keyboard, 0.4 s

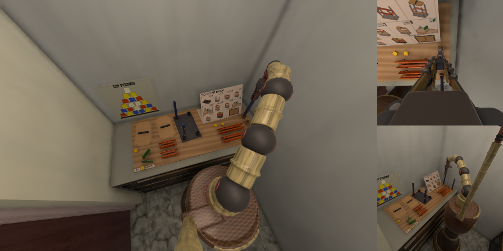R 547 767 742, 0 100 0, 96 0 27, 19. Base. Camera 1054, 0 85 53, 100 0 0

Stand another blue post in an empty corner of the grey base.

> a66 r51 s22 x19
